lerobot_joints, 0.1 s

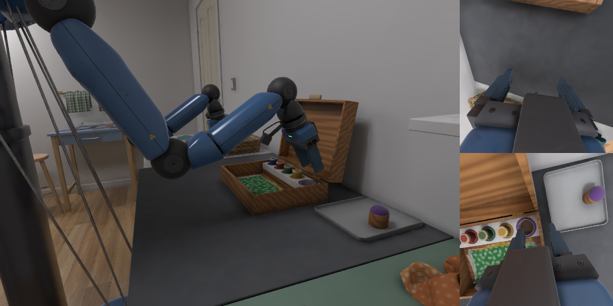R joints 11 23 100 0 -98 -1, 626 -318 120, 42 -7 -90, -17 -99 0, 50. L joints -10 22 102 0 -109 -91, 581 130 105, 24 -5 -97, -95 17 -25, 94. Torso joints 658. Base. Camera 107 -834 332, 44 87 -24, 89 -46 -4
{"right_j1.pos": 10.8, "right_j2.pos": 22.6, "right_j3.pos": 100.2, "right_j4.pos": 0.4, "right_j5.pos": -97.5, "right_j6.pos": -0.8, "right_grip.pos": 53, "left_j1.pos": -9.5, "left_j2.pos": 21.6, "left_j3.pos": 101.7, "left_j4.pos": 0.4, "left_j5.pos": -109.2, "left_j6.pos": -90.6, "left_grip.pos": 100, "t1.pos": 657.6, "forward.pos": 0.0, "left.pos": 0.0, "turn_left.pos": 0.0}

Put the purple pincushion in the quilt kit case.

{"right_j1.pos": 16.4, "right_j2.pos": 25.4, "right_j3.pos": 96.3, "right_j4.pos": 2.6, "right_j5.pos": -98.7, "right_j6.pos": -5.5, "right_grip.pos": 57, "left_j1.pos": -9.6, "left_j2.pos": 21.7, "left_j3.pos": 101.7, "left_j4.pos": 0.4, "left_j5.pos": -109.2, "left_j6.pos": -90.5, "left_grip.pos": 100, "t1.pos": 657.6, "forward.pos": 0.0, "left.pos": 0.0, "turn_left.pos": 0.0}
